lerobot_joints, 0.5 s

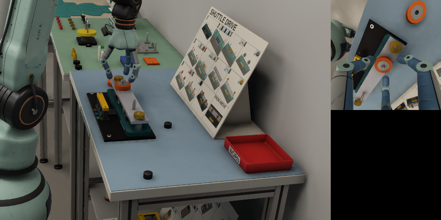R joints -39 -5 115 -8 61 42, 282 214 95, -1 0 -100, 100 0 -1, 60, tips 0 -38 147, 33 19 147, -33 19 146. Torso joints 147. Base. Camera -57 -1230 639, 29 87 -40, 96 -29 8
{"j1.pos": -38.7, "j2.pos": -4.8, "j3.pos": 115.1, "j4.pos": -7.9, "j5.pos": 61.3, "j6.pos": 42.2, "grip.pos": 42, "thumb_x.pos": 0.0, "thumb_y.pos": -38.1, "thumb_z.pos": 146.6, "index_x.pos": 33.0, "index_y.pos": 18.7, "index_z.pos": 146.6, "middle_x.pos": -32.9, "middle_y.pos": 18.8, "middle_z.pos": 146.5, "t1.pos": 147.0, "forward.pos": 0.0, "left.pos": 0.0, "turn_left.pos": 0.0}

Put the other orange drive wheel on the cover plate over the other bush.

{"j1.pos": -49.0, "j2.pos": 6.3, "j3.pos": 101.6, "j4.pos": -9.2, "j5.pos": 65.3, "j6.pos": 52.5, "grip.pos": 42, "thumb_x.pos": 0.0, "thumb_y.pos": -38.5, "thumb_z.pos": 146.6, "index_x.pos": 33.1, "index_y.pos": 18.6, "index_z.pos": 146.6, "middle_x.pos": -33.4, "middle_y.pos": 19.3, "middle_z.pos": 146.4, "t1.pos": 147.0, "forward.pos": 0.0, "left.pos": 0.0, "turn_left.pos": 0.0}
